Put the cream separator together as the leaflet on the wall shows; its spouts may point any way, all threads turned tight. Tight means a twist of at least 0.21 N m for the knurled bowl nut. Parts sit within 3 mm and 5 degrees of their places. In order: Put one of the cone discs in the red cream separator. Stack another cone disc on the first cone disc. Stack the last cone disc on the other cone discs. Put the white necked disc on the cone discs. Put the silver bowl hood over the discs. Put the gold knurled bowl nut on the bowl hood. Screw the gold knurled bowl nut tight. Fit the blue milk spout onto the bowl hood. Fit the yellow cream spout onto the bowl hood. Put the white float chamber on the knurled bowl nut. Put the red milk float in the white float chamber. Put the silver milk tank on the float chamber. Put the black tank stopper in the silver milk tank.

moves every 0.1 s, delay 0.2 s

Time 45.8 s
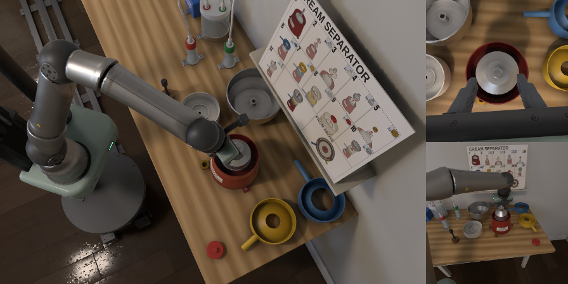C570 R511736333535592518559493419058e411670362

R484499495483459493500
R484501496483460494500
R484503495483461494500
R484505497483461495500
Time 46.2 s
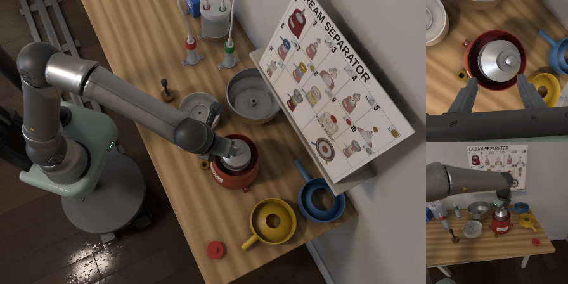C570 R504735330535592516591470472058e403665356

R485506497483462495500
R486507497484462495500
R486508498484462496500
R487509498483462496500
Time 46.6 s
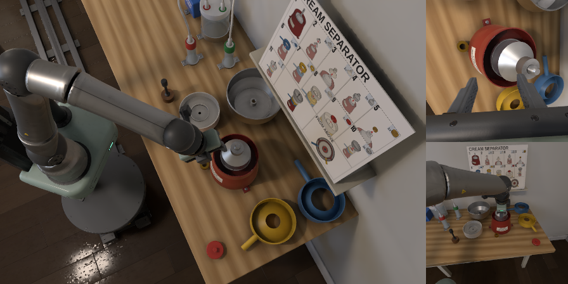C570 R498738329535593512586463536058e394661350

R487510499483461496497
R487511499483459497500
R488513499482458497500
R489514500482457497500
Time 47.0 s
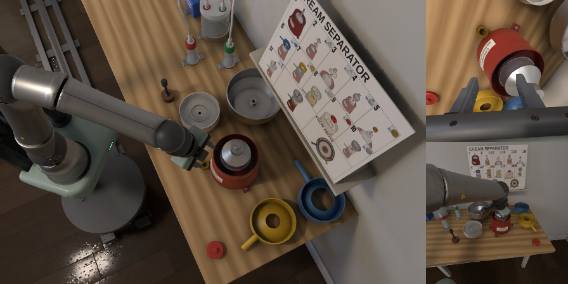C570 R492742328535593509546475585055e388659344

R489514501482457497500
R490515501482457497500
R492516502482456498497
R494517502482457499500
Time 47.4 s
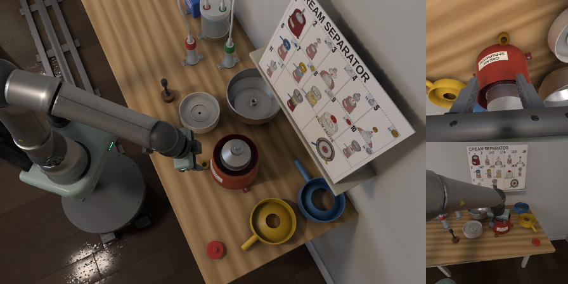C570 R487748328535594506481501598055e385658341

R494517502482458499500
R495516503482458499500
R497515504483459499500e504501506
R499516504483460500500
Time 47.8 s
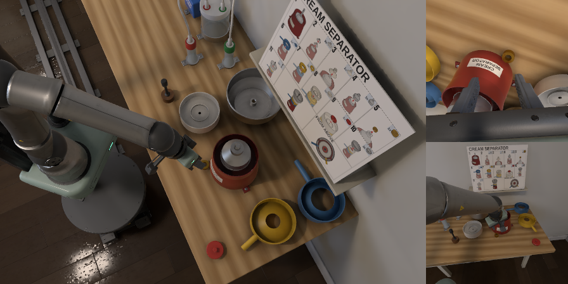C570 R484756329534594502426525562052e385658341

R500516505483460500497
R501515503484461500500
R502515504484461501500
R503516505484460501500
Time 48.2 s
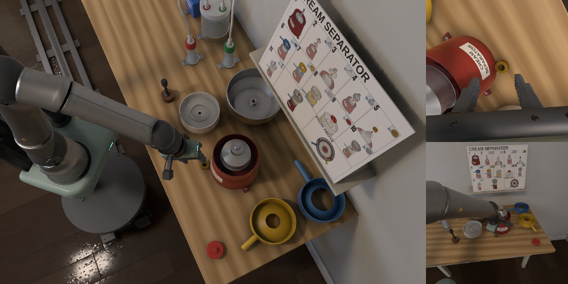C570 R483763331534594499406534499049e388659343

R504515505484460501500
R505515504483459502500
R506516505483458502500
R506514504484461502500
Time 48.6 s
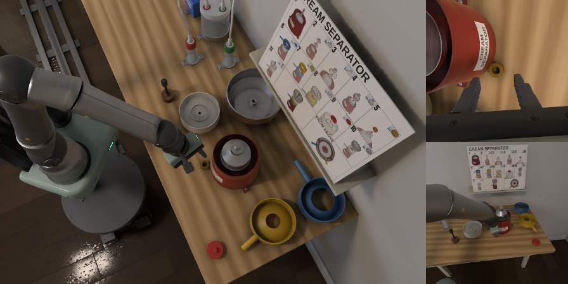C570 R485770333534594496426524437049e392660345

R504512503486466502500
R504511503490476502500
R503509501494486501500e508503495
R502505501
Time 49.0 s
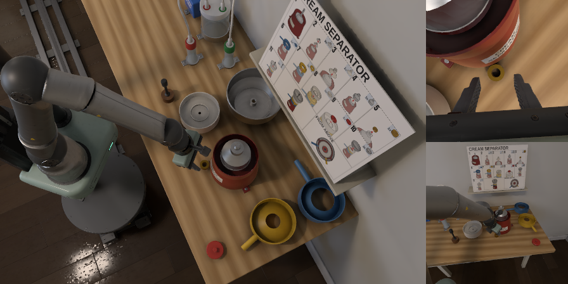C570 R487776335533594493471503404049e398662345

R500501499500499500500
hold
hold
R502507500
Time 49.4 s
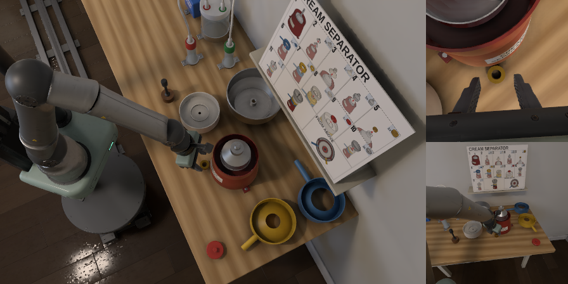C570 R488778335533594493480500402049e400663344

R504515500e513504496
R504519500e516506494
R503519499e516506495
R503515500e512505496
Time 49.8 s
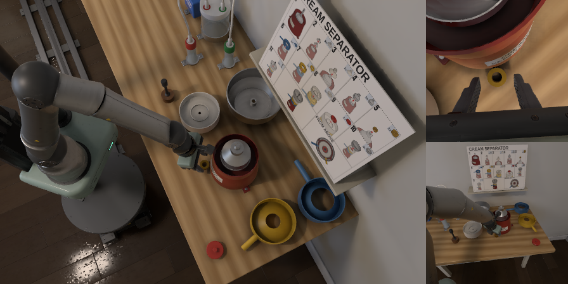C570 R489781335533594493480500402049e403664343

R502509500
hold
R500501500
R500500500500500500460
